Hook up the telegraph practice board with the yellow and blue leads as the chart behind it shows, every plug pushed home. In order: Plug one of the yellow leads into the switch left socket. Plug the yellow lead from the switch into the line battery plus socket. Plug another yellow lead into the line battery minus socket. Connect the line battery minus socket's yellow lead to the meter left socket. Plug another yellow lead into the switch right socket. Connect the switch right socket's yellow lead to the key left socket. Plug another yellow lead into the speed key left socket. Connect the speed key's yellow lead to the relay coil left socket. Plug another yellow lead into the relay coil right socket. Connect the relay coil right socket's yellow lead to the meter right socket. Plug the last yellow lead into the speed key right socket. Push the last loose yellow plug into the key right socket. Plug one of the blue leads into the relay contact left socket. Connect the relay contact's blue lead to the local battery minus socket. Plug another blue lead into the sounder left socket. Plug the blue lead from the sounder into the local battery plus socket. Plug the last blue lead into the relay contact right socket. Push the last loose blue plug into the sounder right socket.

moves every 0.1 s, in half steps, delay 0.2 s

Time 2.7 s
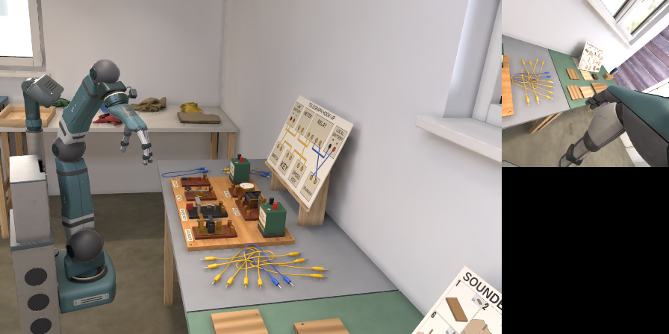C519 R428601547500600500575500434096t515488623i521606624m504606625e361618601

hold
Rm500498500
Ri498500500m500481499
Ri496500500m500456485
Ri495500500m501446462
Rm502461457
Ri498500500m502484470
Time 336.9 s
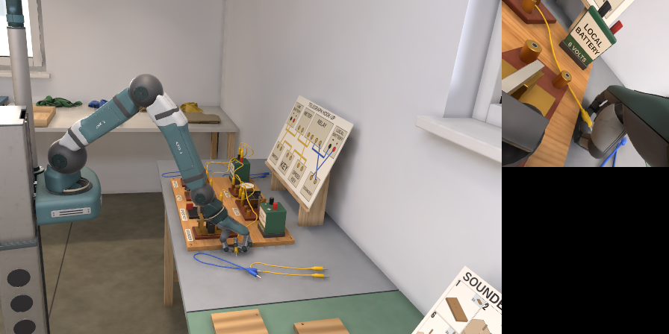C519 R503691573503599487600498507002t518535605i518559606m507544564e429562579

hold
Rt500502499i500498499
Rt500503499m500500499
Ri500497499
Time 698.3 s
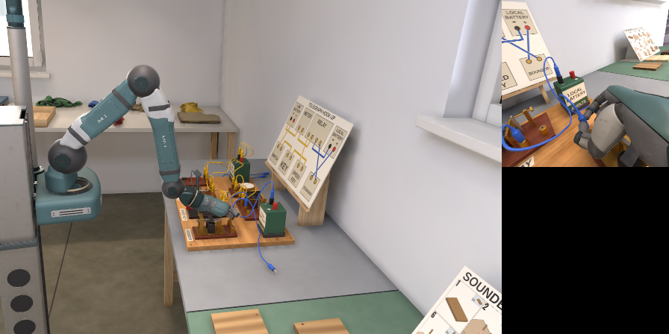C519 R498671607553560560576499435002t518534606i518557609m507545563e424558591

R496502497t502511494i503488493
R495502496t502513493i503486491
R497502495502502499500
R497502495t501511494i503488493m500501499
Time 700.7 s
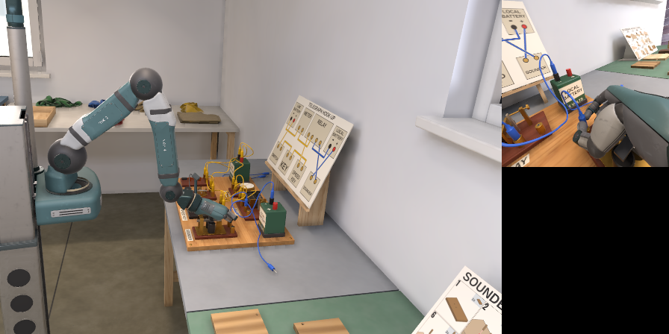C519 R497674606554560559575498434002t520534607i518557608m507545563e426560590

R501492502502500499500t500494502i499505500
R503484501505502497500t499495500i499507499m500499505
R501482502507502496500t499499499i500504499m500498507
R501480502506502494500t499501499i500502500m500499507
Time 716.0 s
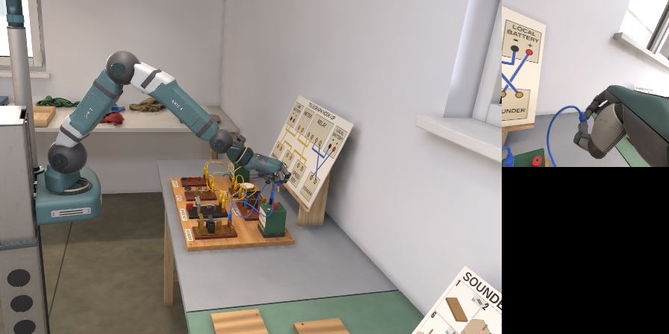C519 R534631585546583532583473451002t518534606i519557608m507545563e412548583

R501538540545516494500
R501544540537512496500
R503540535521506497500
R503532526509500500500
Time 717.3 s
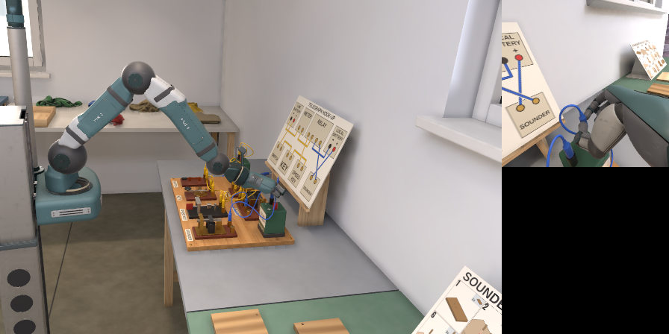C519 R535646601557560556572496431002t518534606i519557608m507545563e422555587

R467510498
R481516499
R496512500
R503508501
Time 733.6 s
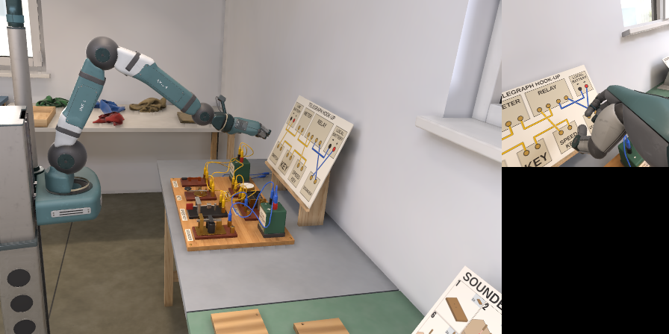C519 R517605640547553571586491450010t517529606i518565608m506543574e394539593

R473500608473470505500
R472504607472468504500
R472510607473468501500
R472514607473468501500
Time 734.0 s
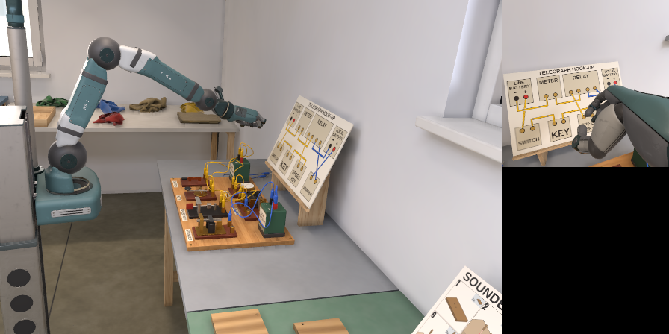C519 R511604663529568567595487473010t517529606i518565608m506543574e394540598

R472520607474468503500
R471526605475468500500
R471534602475468500500
R473540601475468500500
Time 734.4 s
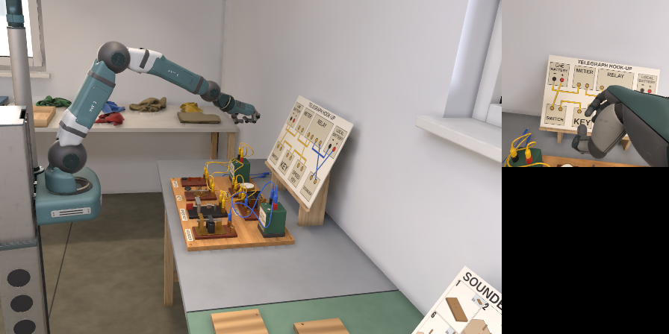C519 R504608685512582556599485500010t517529606i518565608m506543574e399544607

R474546598477468499500
R474554594478470498500
R473562592478470498500
R475570589480470497500
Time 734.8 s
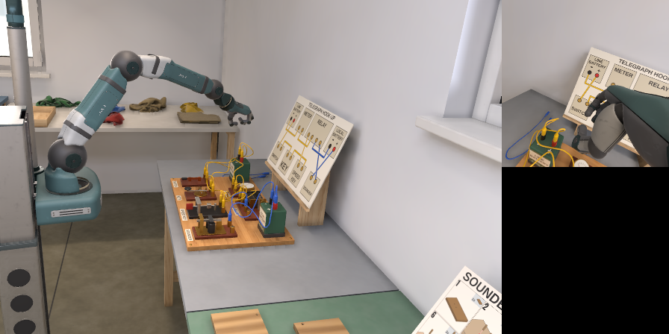C519 R498617706501591541595487527010t517529606i518565608m506543574e406552619

R477578583482472496500
R478586576483474498500
R478592569483476498500
R482600562487478498500
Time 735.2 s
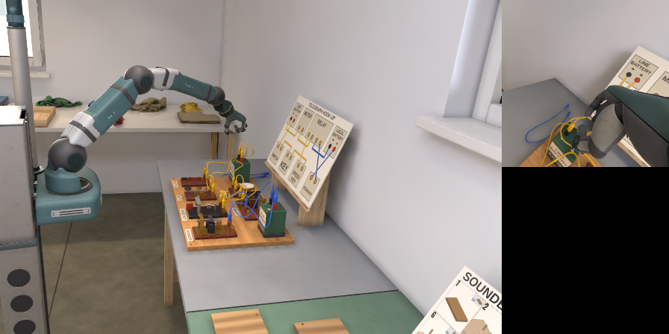C519 R493633725495597525587492549010t517529606i518565608m506543574e412565632

R484606554490484499500
R487600543495488498500
R489590531
R493570520502498499500
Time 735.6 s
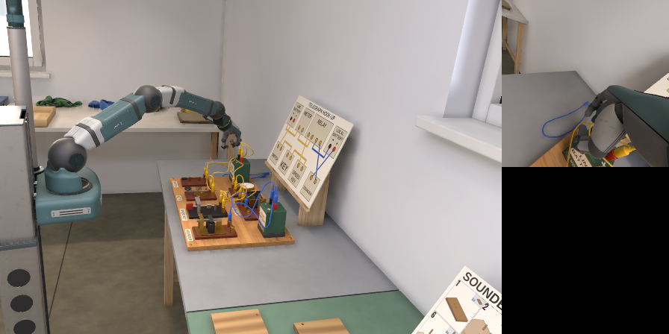C519 R489654738493599512577498563010t517529606i518565608m506543574e416584644

R496550514502498499500
R498534508
R497520504
R498510501
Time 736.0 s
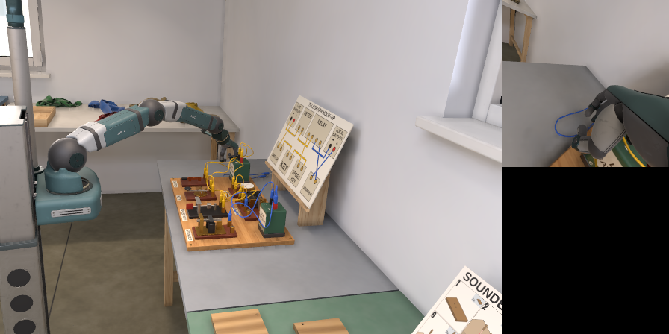C519 R487671743493599511575497566010t517529606i518565608m506543574e418596649

R500504500
hold
R500500500
hold
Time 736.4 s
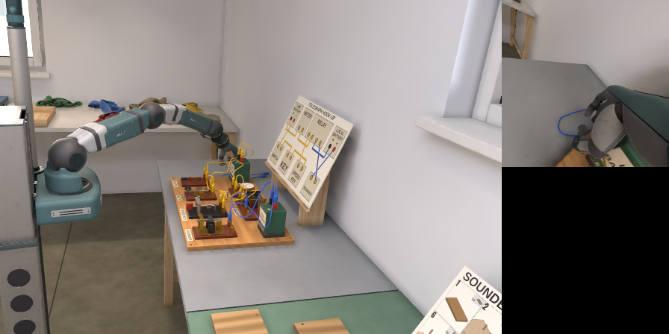C519 R487674744493599512575497566010t517529606i518565608m506543574e418598649

hold
R494514506500498500500t500499500i500501500
R488530511
R483542514500498500500
R483544514500496500500
R489548508
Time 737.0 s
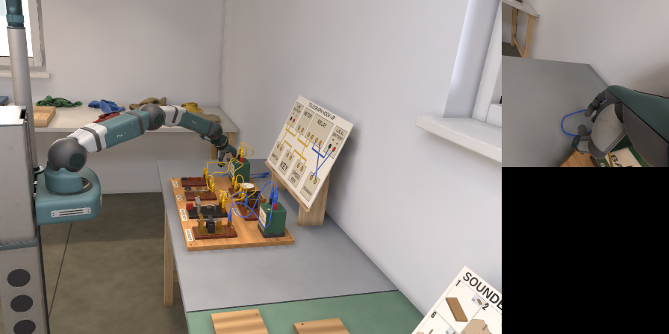C519 R485677745493599512574497567011t517528606i518566608m506543574e418600650

R496548505
R496538502
R498524501
R500512500
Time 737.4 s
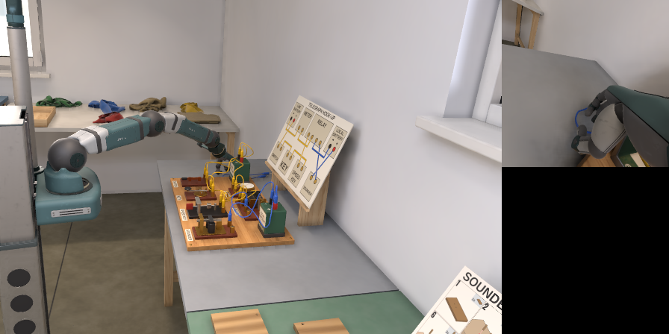C519 R483687747493599511573497568012t517528606i518566608m506543574e417607652

R502508499
hold
R499502498
hold
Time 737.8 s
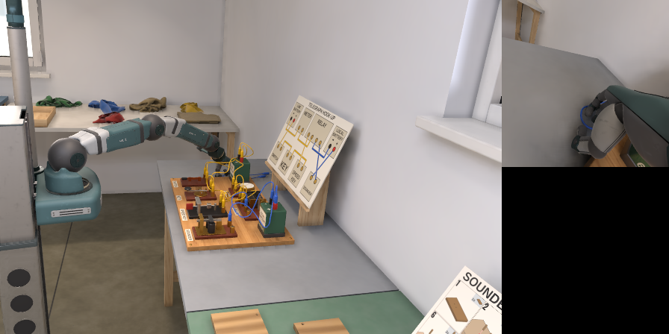C519 R483691747493599511573497568012t518528606i518566608m506543574e417610653

R500502500t500499501
hold
Rt500504501i500495500
hold
Ri501495500
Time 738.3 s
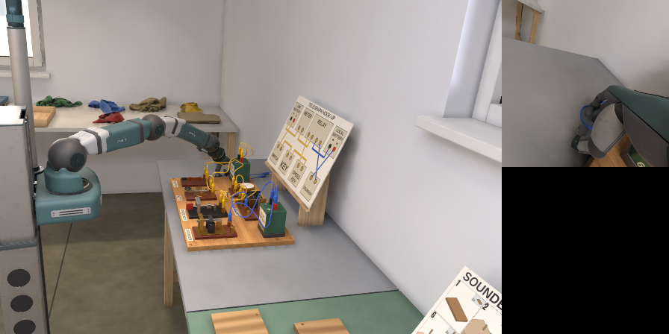C519 R483691747493599511573497568011t518529606i518566608m506543574e417610653

Rt500503500i501495500
Ri501495500
Rt500502500i500495500
Rt500502500i500495500
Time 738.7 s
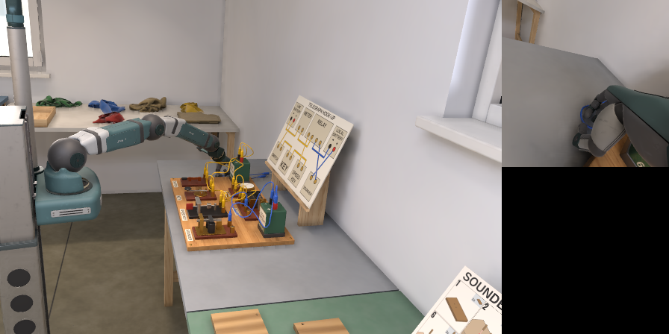C519 R483691747493599511573497568004t518532606i518560608m506543574e417610653

Rt500503500i501495500
Rt500503501i501496500
Rt500503500i501495499
Rt500503500i500495499
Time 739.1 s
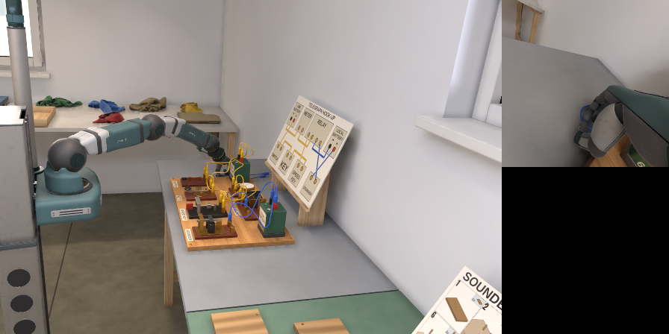C519 R483691747493599511573497568000t518535606i519554608m506543574e417610653

Rt500504500
Rt500501500i500499499
Rt500502499i500497498m500500499
Rt500504497i501495496m500500497
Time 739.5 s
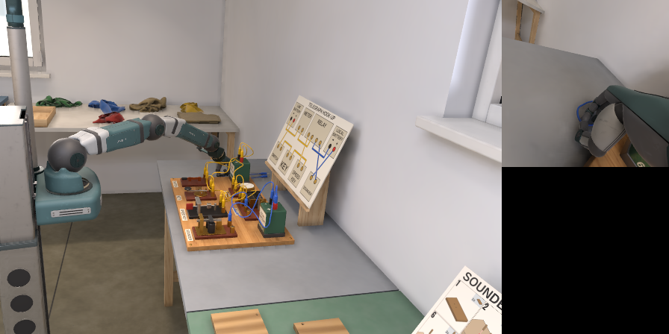C519 R483691747493599512573497568000t518537607i519550608m506543574e417610653

Rt501506497i502493496
Rm500500497
Rm500500497
Ri499494496m500500497
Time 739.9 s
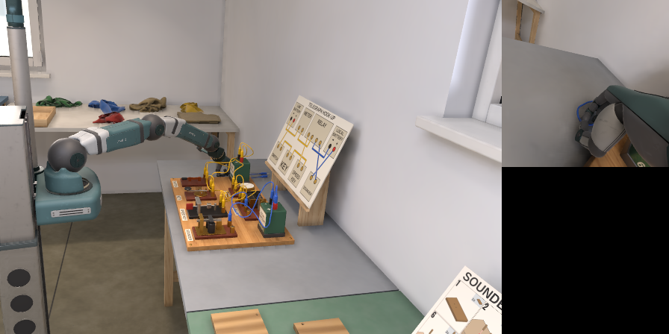C519 R483691747493599512573497568000t518537606i520550608m506543572e417610653

Rm500500497
Rm500500497
Rm500500497
Rm500500497
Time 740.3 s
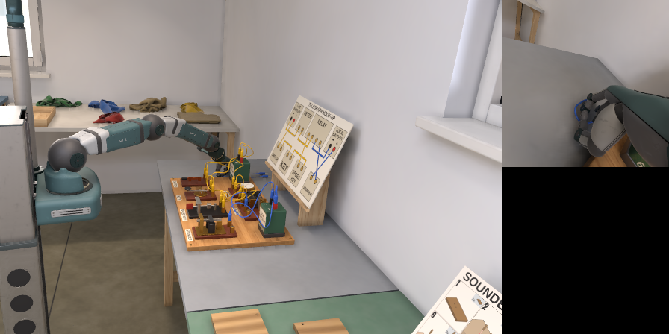C519 R483691747493599512573497568000t519537606i523549608m506543568e418610653

Rm500500497
R500498500m500501498
R500494500
R500488500m500501499
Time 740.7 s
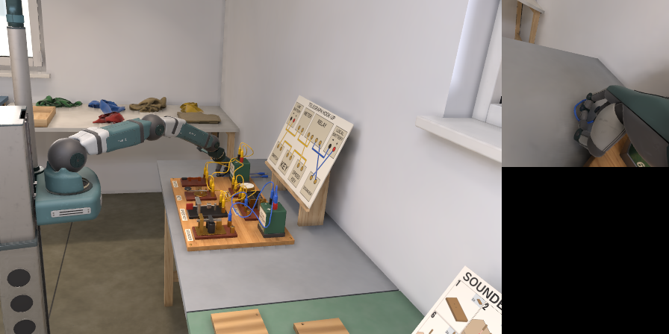C519 R483691747493599512573497568000t520537606i523549608m507544564e418610653

R500480500t499506497i497496496
R500476500t499504498i497497497
R500474500t499503499i498497498m500500502
R500482500
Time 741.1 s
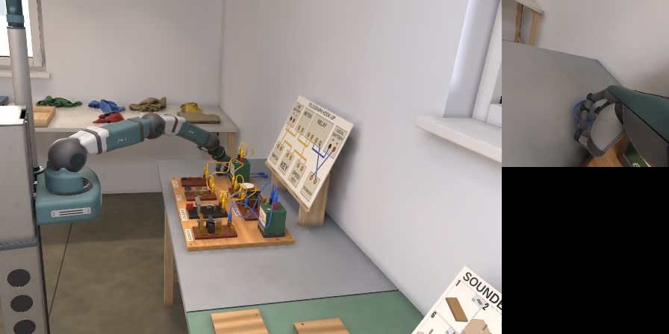C519 R483689747493599512573497568000t519537606i522550608m506545563e417608652

Rm500499503
hold
hold
R492482507499496498500m500500501
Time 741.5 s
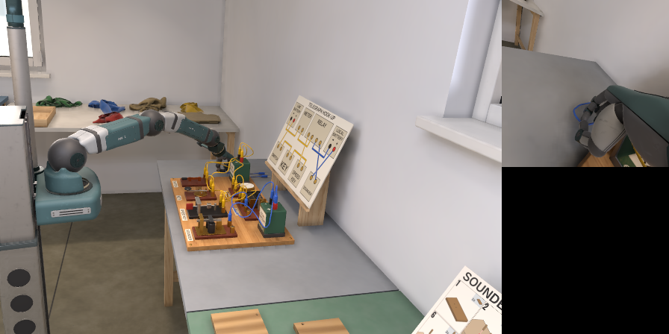C519 R483685747493599512573497568000t518537606i520550608m506544565e417606652

R482460517497492499500
R471438527496490497500
R467424532497486495500
R468412529497486495500
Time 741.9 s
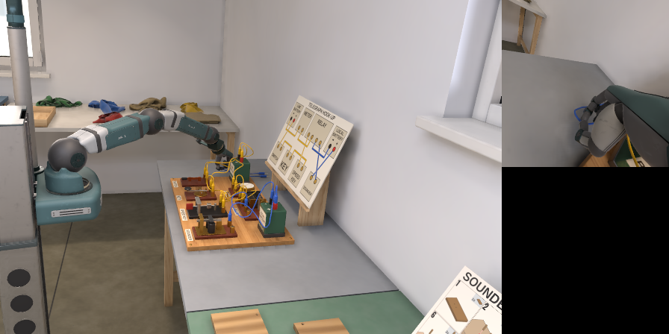C519 R481681749493599510571497570000t518537606i520550608m506544567e416604653

R470406525498488496500
R475404521500490496500
R479404516500492496500
R482402512502492495500
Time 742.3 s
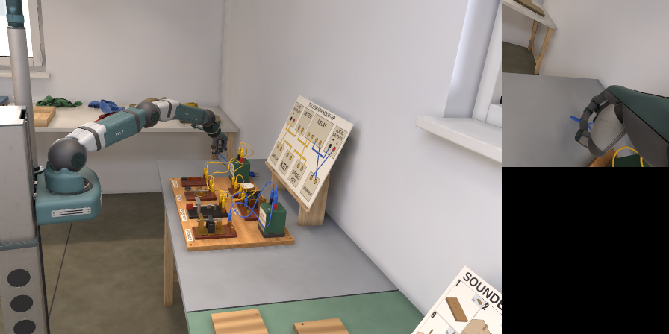C519 R474663755496600508564496577000t518537606i520550608m506544567e412597654

R482400510503492494500
R483400507503492494500
R483402502503494494500
R486412499505496493500
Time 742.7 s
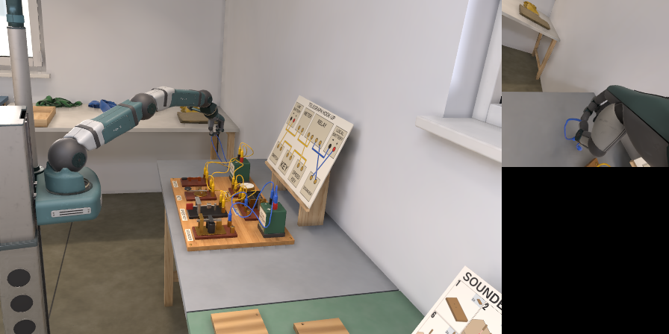C519 R470641758500600509559493581000t518537606i520550608m506544567e409590653

R487422498506496494500
R490442499504498495500
R493462499503498496500
R496480497
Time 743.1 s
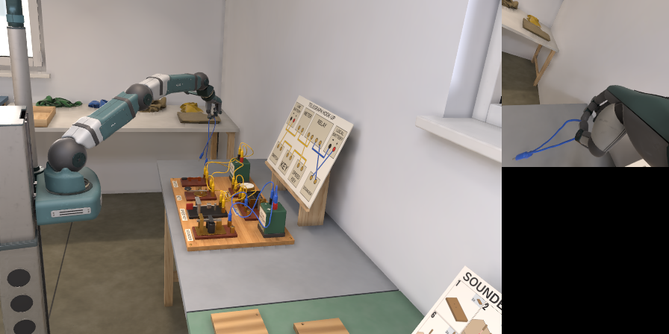C519 R467621758505599513555487582000t518537606i520550608m506544567e406582650

R497488499
R500494500
R500498500
R499498498502500499500
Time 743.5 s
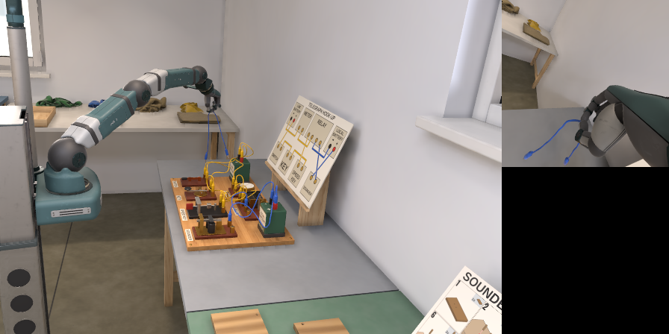C519 R466616758506599514554485583000t518537606i520550608m506544567e405579649

hold
hold
R501500502
hold
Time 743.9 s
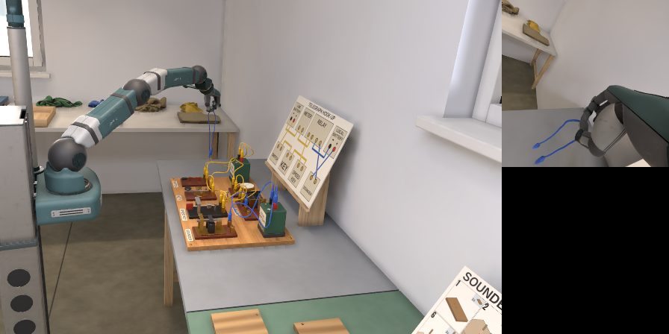C519 R466615758506599515554484583000t518537606i520550608m506544567e405578649

hold
hold
hold
hold
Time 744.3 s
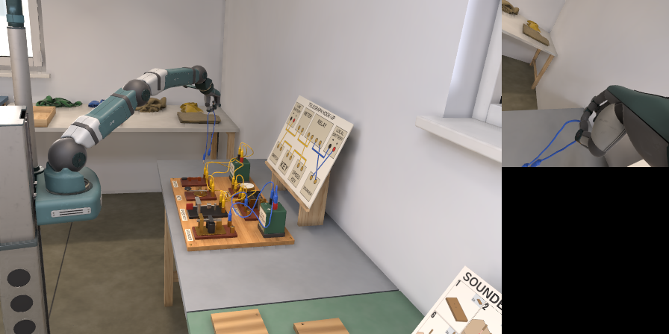C519 R466615758506599515554484583000t518537606i520550608m506544567e405578649

hold
hold
hold
hold
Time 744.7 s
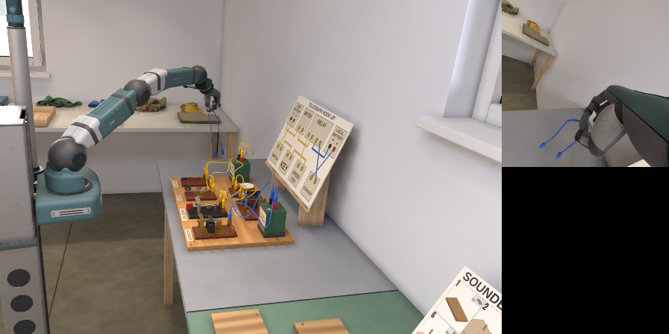C519 R466615758506599515554484583000t518537606i520550608m506544567e405578649

hold
hold
hold
hold
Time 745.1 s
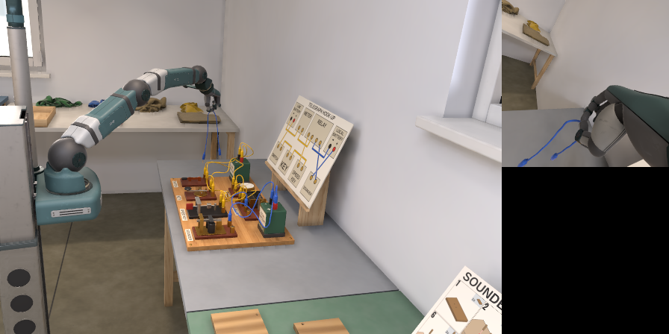C519 R466615758506599515554484583000t518537606i520550608m506544567e405578649

hold
hold
hold
hold
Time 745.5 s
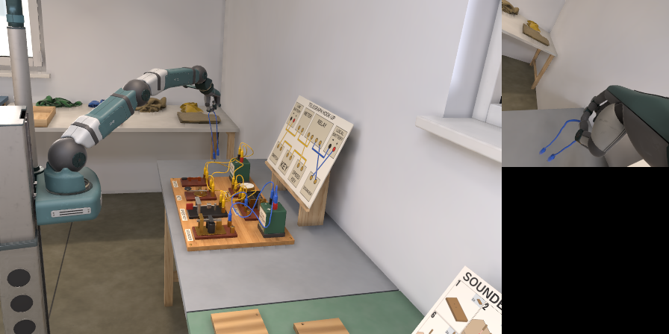C519 R466615758506599515554484583000t518537606i520550608m506544567e405578649

hold
hold
hold
hold
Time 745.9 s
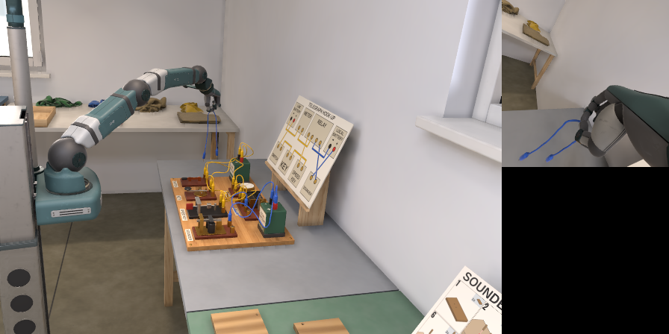C519 R466615758506599515554484583000t518537606i520550608m506544567e405578649

hold
hold
hold
hold
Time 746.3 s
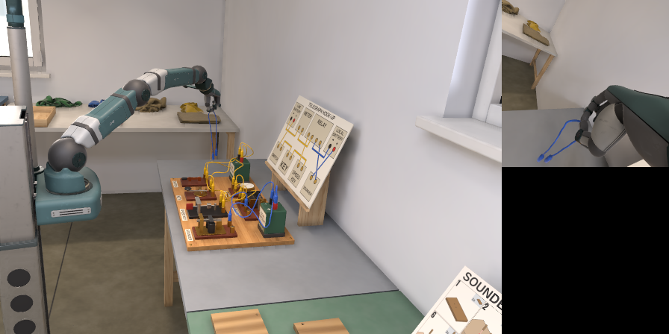C519 R466615758506599515554484583000t518537606i520550608m506544567e405578649

hold
hold
hold
hold
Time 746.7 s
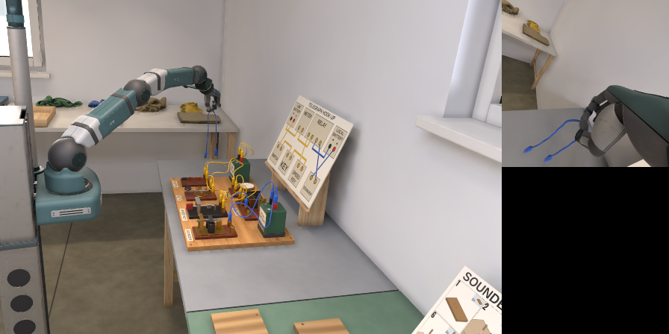C519 R466615758506599515554484583000t518537606i520550608m506544567e405578649

hold
hold
hold
hold
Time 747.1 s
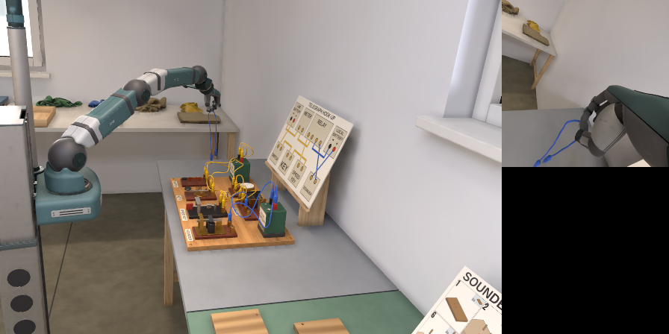C519 R466615758506599515554484583000t518537606i520550608m506544567e405578649

hold
hold
hold
hold
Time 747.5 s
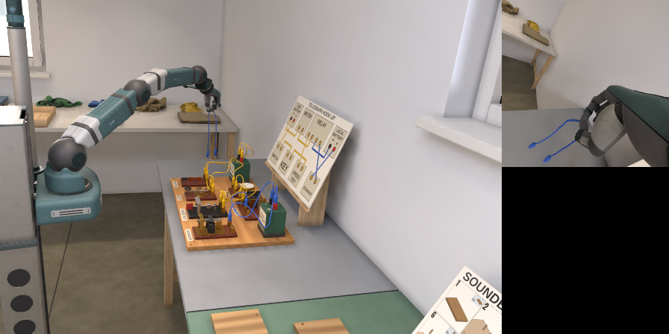C519 R466615758506599515554484583000t518537606i520550608m506544567e405578649

hold
hold
hold
hold
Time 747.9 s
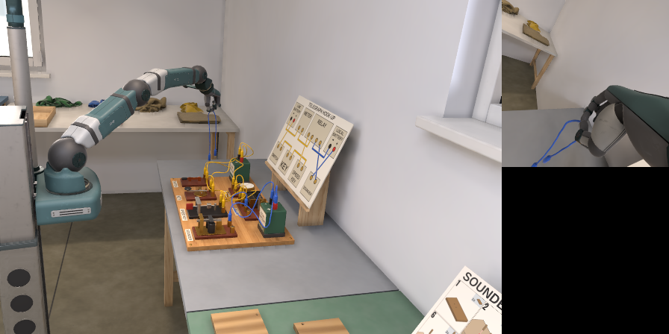C519 R466615758506599515554484583000t518537606i520550608m506544567e405578649

hold
hold
hold
hold
